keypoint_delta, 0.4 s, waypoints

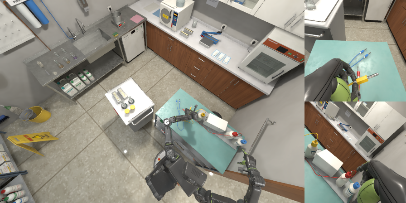R 768 1093 -32, 10 97 23, 40 -25 88, 71, tips 15 -12 123, 15 104 124, 7 43 74, -10 40 66, -21 39 60. L 467 1329 473, 53 77 35, 82 -36 -44, 0, tips 17 -38 106, 19 -55 108, 6 -45 63, -10 -43 56, -22 -41 51. Base. Camera 1513, 0 91 40, 100 -1 0

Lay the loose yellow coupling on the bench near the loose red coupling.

R500500500498501496502499504t500500500i500501499m500500500r500500499l501500499 L519563570486504513475509506t502488493i502512493m500500500r500501500l500500500 B500500500
